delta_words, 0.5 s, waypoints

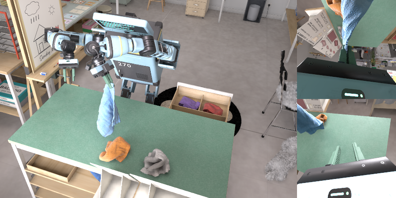R -444 973 1380, 9 71 -70, -99 1 -12, 38. L -160 842 1150, 47 81 -36, 61 0 79, 3. Base. Camera 2019, 2 63 78, 100 -4 0

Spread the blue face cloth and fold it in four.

L right 0 tipaway 0 close 3 B500500500
